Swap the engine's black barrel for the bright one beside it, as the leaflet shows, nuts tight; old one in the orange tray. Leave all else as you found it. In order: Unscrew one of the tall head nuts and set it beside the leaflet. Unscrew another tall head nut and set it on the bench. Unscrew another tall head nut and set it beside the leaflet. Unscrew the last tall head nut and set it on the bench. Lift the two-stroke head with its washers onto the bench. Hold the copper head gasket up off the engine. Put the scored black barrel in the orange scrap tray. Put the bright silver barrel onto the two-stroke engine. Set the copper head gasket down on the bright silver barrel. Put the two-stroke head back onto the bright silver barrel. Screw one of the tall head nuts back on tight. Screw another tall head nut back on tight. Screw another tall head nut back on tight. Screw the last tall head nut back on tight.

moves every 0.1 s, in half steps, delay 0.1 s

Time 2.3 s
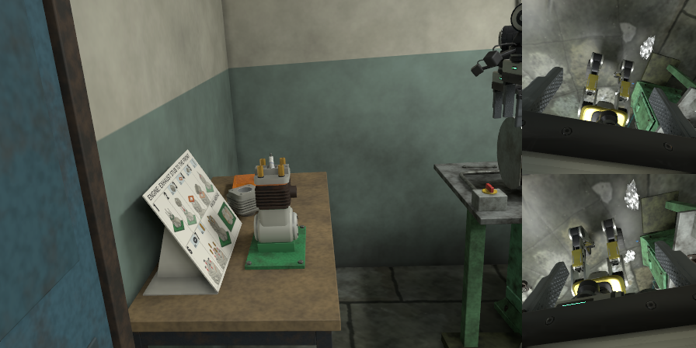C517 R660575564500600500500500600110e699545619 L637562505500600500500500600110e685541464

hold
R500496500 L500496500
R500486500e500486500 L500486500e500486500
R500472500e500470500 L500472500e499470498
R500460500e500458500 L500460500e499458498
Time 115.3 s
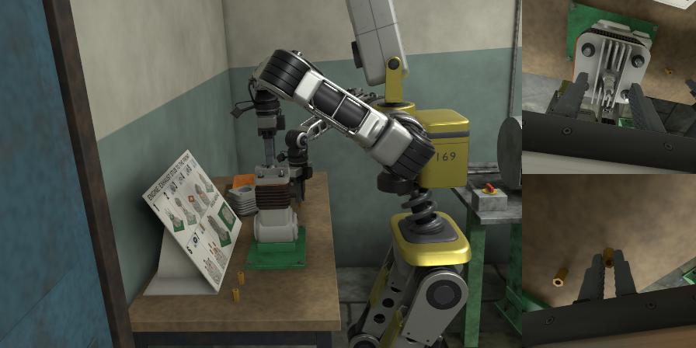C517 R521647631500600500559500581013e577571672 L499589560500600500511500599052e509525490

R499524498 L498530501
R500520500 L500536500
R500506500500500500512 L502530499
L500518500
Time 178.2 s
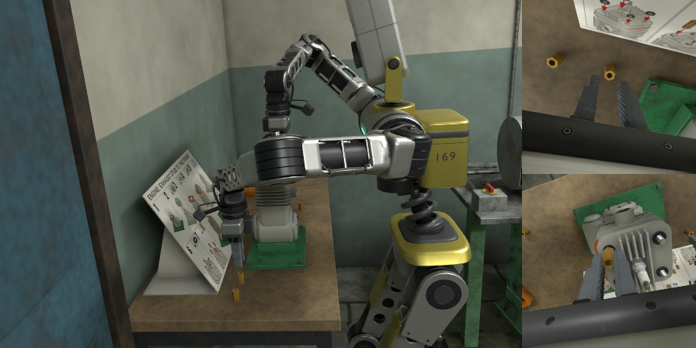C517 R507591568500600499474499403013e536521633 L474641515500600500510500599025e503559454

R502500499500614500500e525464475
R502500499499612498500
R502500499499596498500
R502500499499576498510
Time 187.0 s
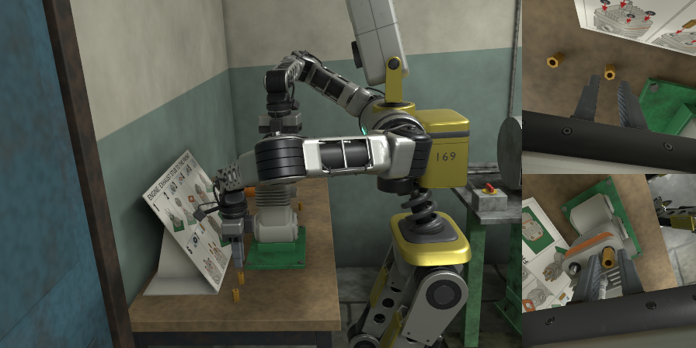C517 R507591568500600500597500476023e528534637 L474640515500600500510500599025e503559454

R500500500500386500500
R500502500500386500500e489524504
R500500500500386500500
R500500500500386500500
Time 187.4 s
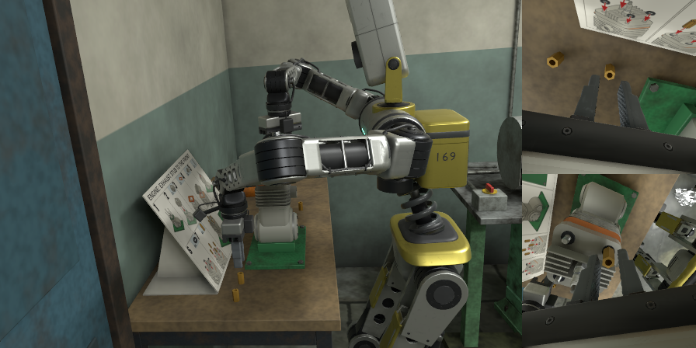C517 R507592568500600500583500556023e525540638 L474641515500600500510500599025e503559454

R500500500500386500500e490524501
R500500500500384500500
R500500500500384500500
R500502500500388500500e491520499
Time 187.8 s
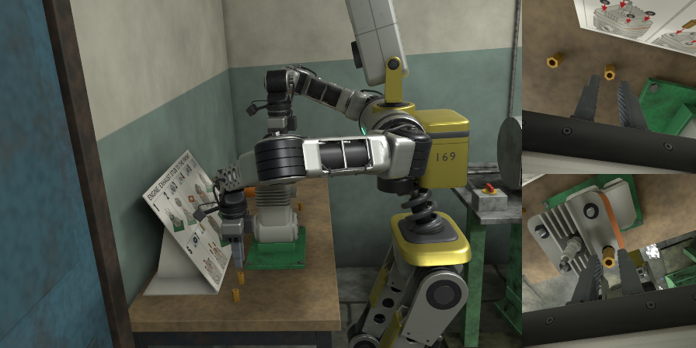C517 R507591568500600500513500599023e523545638 L474641515500600500510500599025e503559454

R500500500500404500500
R502500499500424500500
R500500500500456500500
hold
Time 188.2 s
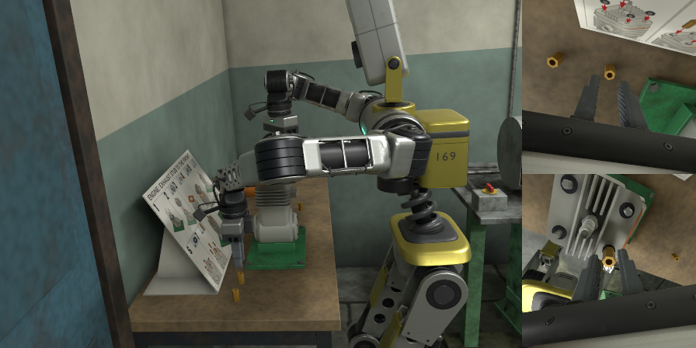C517 R507591568500600499446500584023e521549638 L474640515500600500510500599025e503559454

R500500500
hold
R500500500500500500477
hold
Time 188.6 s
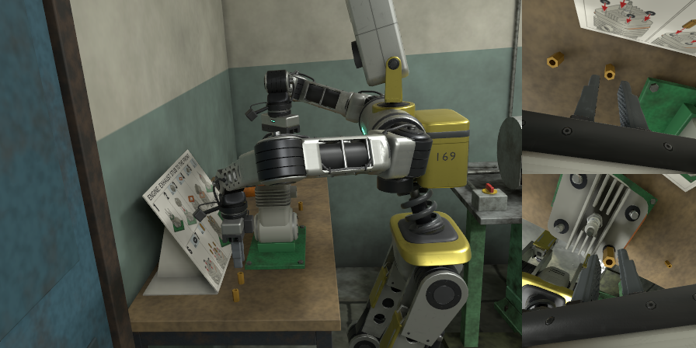C517 R507591568500600500440500580023e521549638 L474641515500600500510500599025e503559454

hold
hold
R500500500500506500500 L500502500
R500500500500536500500 L500520500500502500500
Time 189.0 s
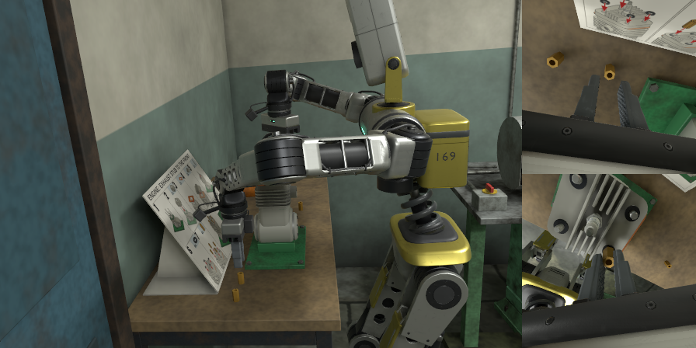C517 R507591568500600500441500581013e521549638 L474641515500600500510500599025e503559454

R500500500500570500500 L501538502500504500500
R500500500500590500500e509478501 L501544502500504500500
R500500500500596500500 L498536501
R500500500500600500500 L499522498
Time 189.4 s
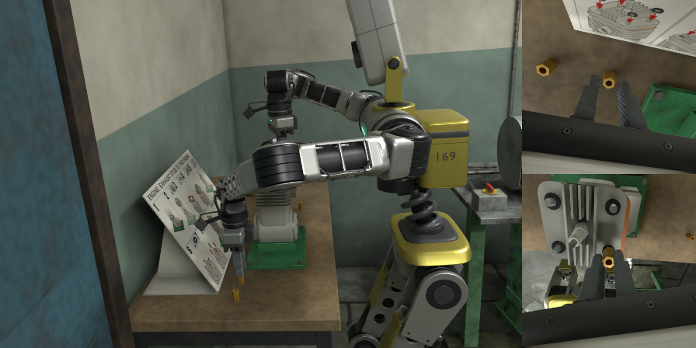C517 R507591568500600500488500599013e522547638 L474648515500600500512500599025e502562455

R500500500499600498500 L500508500500500500482
R500500500499600498500e511476501
R500500500500600500500
R500500500500600500500
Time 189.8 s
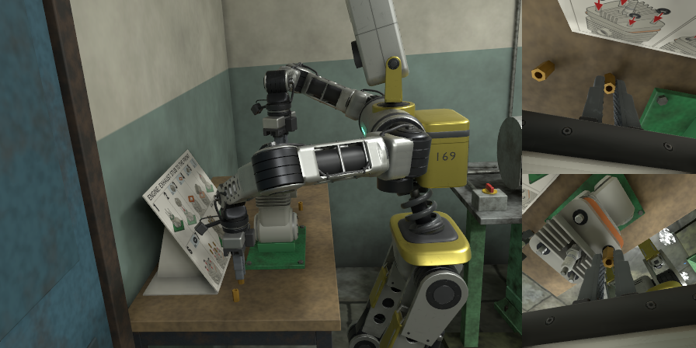C517 R507591568500600499557500582013e524543638 L474650515500600500512500599013e501564456

R500500500500600500500
R500502500502600499500e511474496
R500502500502600499500
R500502500500602500500
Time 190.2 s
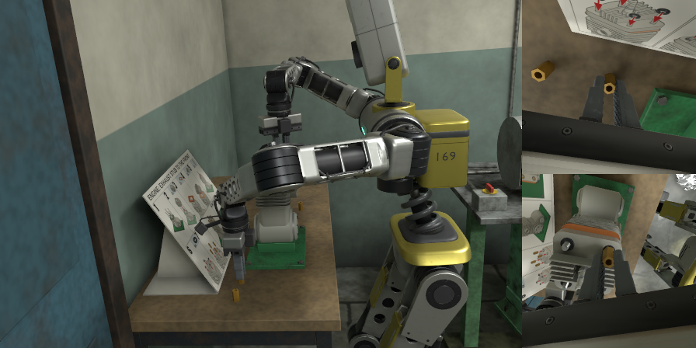C517 R507592568500600500597500523013e526538638 L474650515500600500512500599013e501564456

R501502502500602500500e514476497
R501502502500600500500
R501502502500598500500
R503502501500594500500e513474494
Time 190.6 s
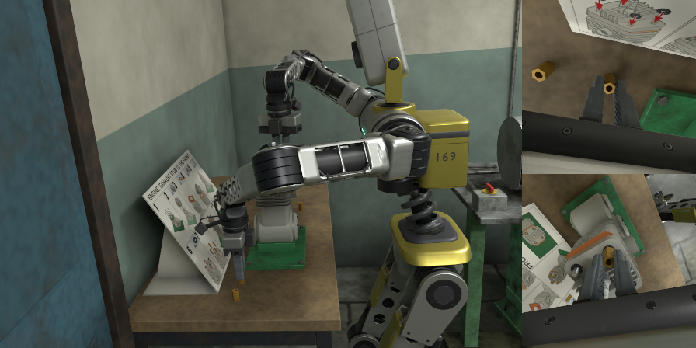C517 R507592568500600500587500451013e529533637 L474650515500600500512500599013e502564456

R503502501500588500500
R503502501499576498500
R502502499499566498500
R502502499501558497500
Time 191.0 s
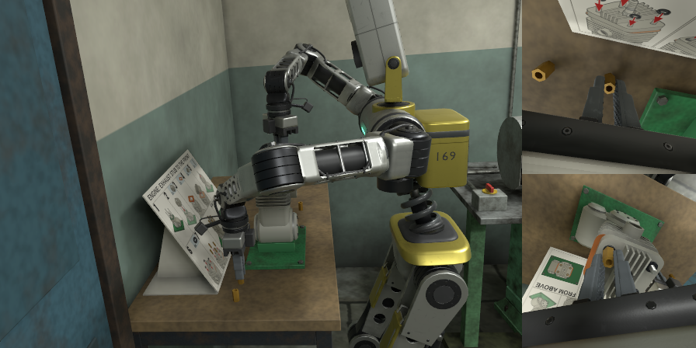C517 R507592568500600499544500410013e531528636 L474650515500600500512500599013e501564456

R502500499502550499500e510482492
R502500499500544500500
R502500499500540500500
R502500499499526498500
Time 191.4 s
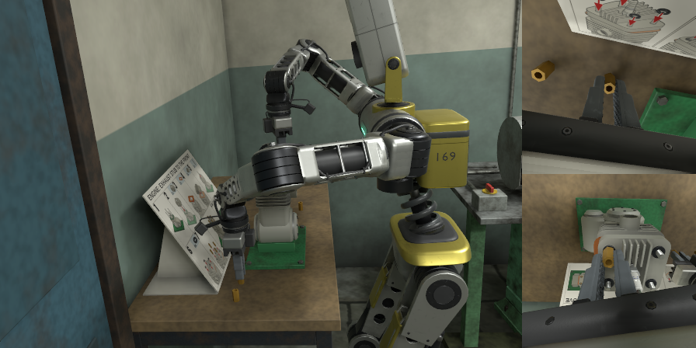C517 R507592568500600500511500401013e533525635 L474650515500600500512500599013e501564456

hold
hold
R502500499500502500511
hold
